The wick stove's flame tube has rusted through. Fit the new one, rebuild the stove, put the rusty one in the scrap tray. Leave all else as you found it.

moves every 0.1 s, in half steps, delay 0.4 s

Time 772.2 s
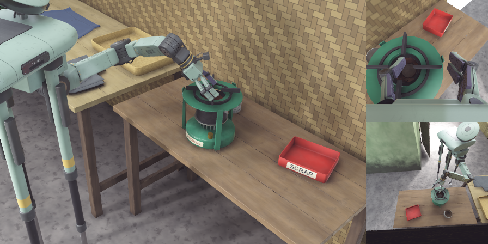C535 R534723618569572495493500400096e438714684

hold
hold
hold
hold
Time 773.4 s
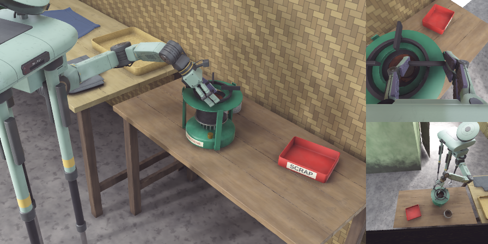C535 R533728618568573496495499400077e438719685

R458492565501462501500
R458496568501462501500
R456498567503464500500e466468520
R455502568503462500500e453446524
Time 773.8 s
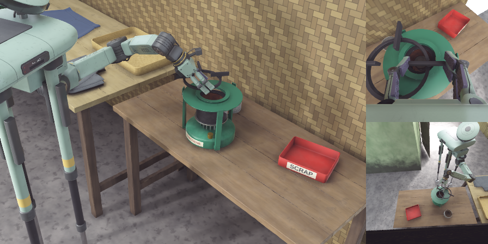C535 R526721630568572512518499402077e434714688

R456502567501464501500e451432519
R456504567503464503500e449428514
R456510567503464503500e456446510
R455518565501462501500e463464509
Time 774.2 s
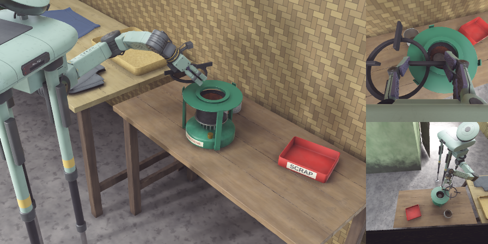C535 R516721645562572530545499411077e427710692

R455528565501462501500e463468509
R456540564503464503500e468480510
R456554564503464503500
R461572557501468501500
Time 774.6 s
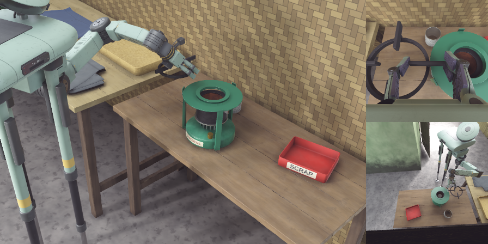C535 R507723660551572546568499427077e416697696

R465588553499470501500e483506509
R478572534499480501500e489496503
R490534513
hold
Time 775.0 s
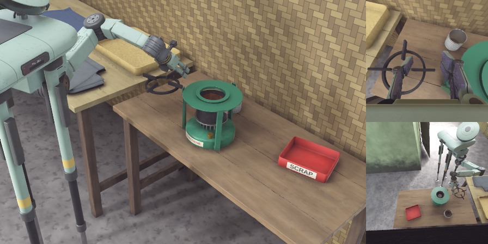C535 R497733674536572559586500448067e410694699

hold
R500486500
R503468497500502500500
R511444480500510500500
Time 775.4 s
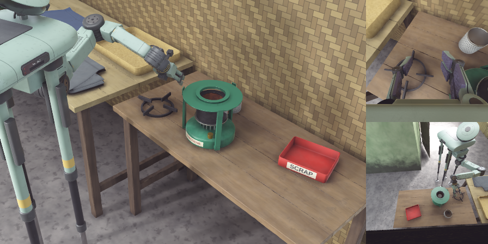C535 R493745680529572563591500459067e407695700

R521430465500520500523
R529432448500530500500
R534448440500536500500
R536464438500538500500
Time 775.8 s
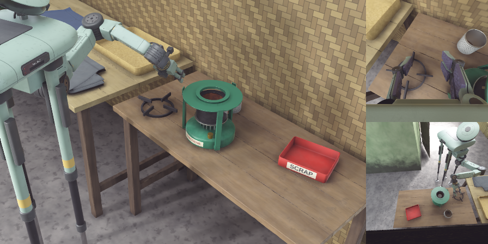C535 R494740679530573562590500457067e407694700

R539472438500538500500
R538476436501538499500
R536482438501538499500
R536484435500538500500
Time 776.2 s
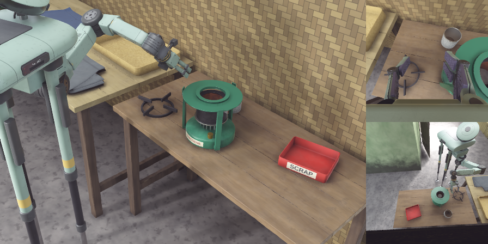C535 R500727668543573554578500438083e408688697

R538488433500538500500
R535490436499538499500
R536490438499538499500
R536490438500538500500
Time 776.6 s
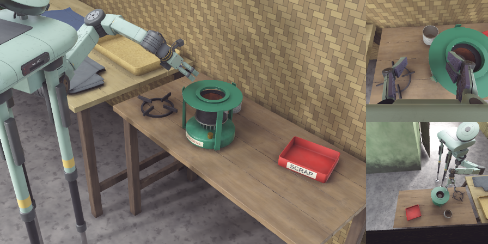C535 R509722654557572540557500418090e412688695

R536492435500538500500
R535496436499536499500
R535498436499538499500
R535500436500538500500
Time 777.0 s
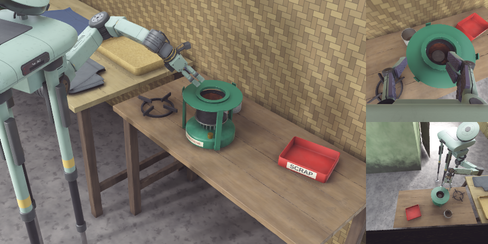C535 R516720640565572522532500405090e417690693

R534502438500536500500
R528510446500530500500
R522518457499526499500
R514530474499516499500
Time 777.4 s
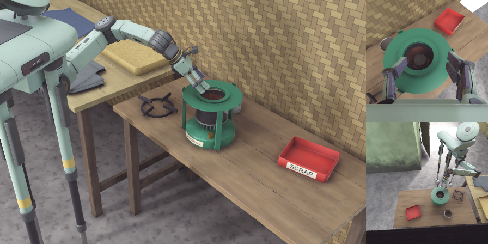C535 R524719625569573503504500400090e423693691

R504534493
R499524499
R500510500
hold
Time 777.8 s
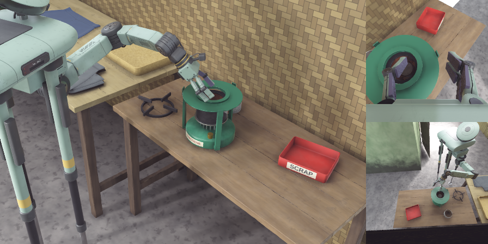C535 R530722614568573488482500402090e430698688

hold
hold
R499514501
R500530500
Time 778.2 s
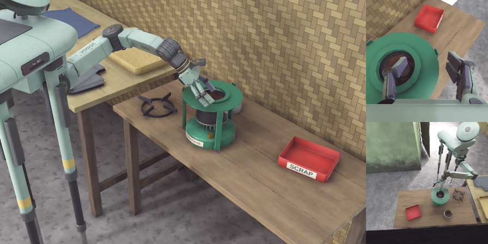C535 R530726614568572487481500402090e430701688

R501546501
R501550501500500500472
R499540501
R500520500
R500508500
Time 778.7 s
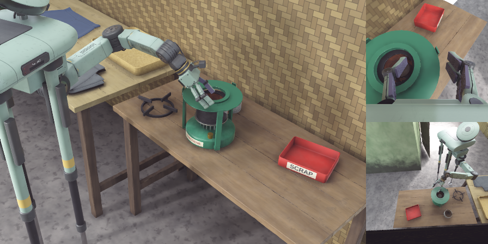C535 R530729614568572487481500402090e430702689

R500502500
hold
hold
hold
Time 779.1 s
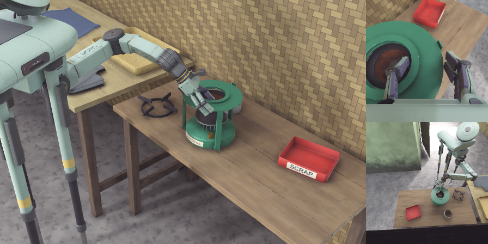C535 R531737614568572487482500402078e430706690

hold
R500486500
R499470501
R490450513500496500500
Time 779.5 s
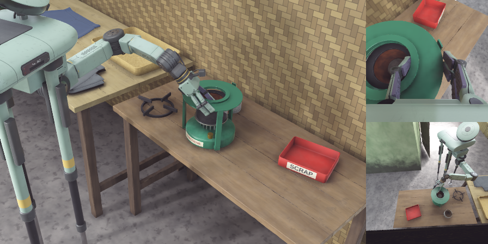C535 R531738614568572487482500402072e430707690

R476440527503492500500
R455446548504484499500e462474521
R440460567501478499500e442478533
R432474574500476500500e431482539
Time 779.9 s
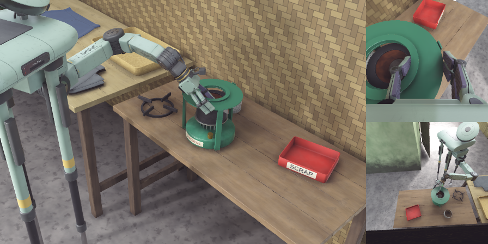C535 R530735614568573487481499402071e430705690

R430482577503476500500
R428488578503474500500
R427494580501474501500
R430506580501474501500
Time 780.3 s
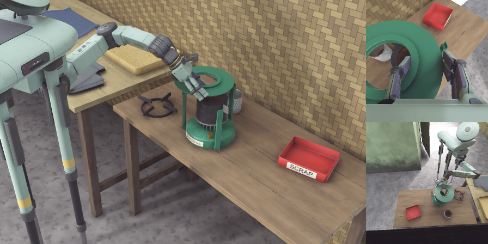C535 R522724624569572495493499400071e421700694

R433518577503474500500
R434538572503476500500
R441554563501480501500
R451572555501482501500
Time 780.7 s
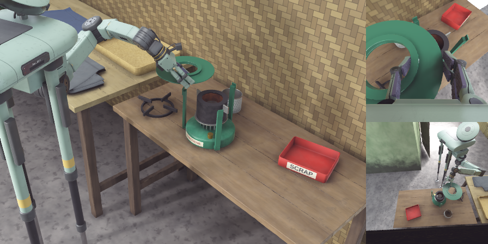C535 R506721641569572508512499401071e405698702

R458586545501484501500
R468592533501488501500
R476596524501492501500
R483600517501494501500
